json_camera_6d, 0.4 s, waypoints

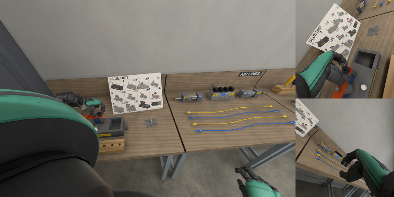R 345 293 400, 31 13 94, 11 -99 10, 19, tips 15 30 124, 24 64 125, 6 64 125, -10 40 66, -22 39 59. L -305 95 675, -1 77 64, -53 53 -65, 27, tips 18 -25 123, 23 -68 125, 5 -68 125, -10 -40 61, -21 -40 55. Base. Head 34 40. Camera 667, 0 -77 -64
{"right": {"position": [0.345, 0.293, 0.400], "rotation": [-0.944, -0.075, 0.321, 0.114, -0.988, 0.103], "gripper": 0.019, "thumb": [0.015, 0.030, 0.124], "index": [0.024, 0.064, 0.125], "middle": [0.006, 0.064, 0.125], "ring": [-0.010, 0.040, 0.066], "little": [-0.022, 0.039, 0.059]}, "left": {"position": [-0.305, 0.095, 0.675], "rotation": [0.845, 0.343, -0.410, -0.535, 0.534, -0.654], "gripper": 0.027, "thumb": [0.018, -0.025, 0.123], "index": [0.023, -0.068, 0.125], "middle": [0.005, -0.068, 0.125], "ring": [-0.010, -0.040, 0.061], "little": [-0.021, -0.040, 0.055]}, "base": [0.000, 0.000, 0.000], "head": [0.600, 0.691]}

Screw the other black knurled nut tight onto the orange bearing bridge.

{"right": {"position": [0.345, 0.293, 0.401], "rotation": [-0.944, -0.075, 0.321, 0.114, -0.988, 0.104], "gripper": 0.020, "thumb": [0.015, 0.030, 0.124], "index": [0.024, 0.064, 0.125], "middle": [0.006, 0.064, 0.125], "ring": [-0.010, 0.040, 0.066], "little": [-0.021, 0.039, 0.059]}, "left": {"position": [-0.305, 0.093, 0.676], "rotation": [0.947, -0.201, 0.252, 0.322, 0.607, -0.726], "gripper": 0.030, "thumb": [0.016, -0.025, 0.124], "index": [0.023, -0.070, 0.125], "middle": [0.006, -0.070, 0.125], "ring": [-0.010, -0.040, 0.065], "little": [-0.021, -0.039, 0.058]}, "base": [0.000, 0.000, 0.000], "head": [0.599, 0.691]}
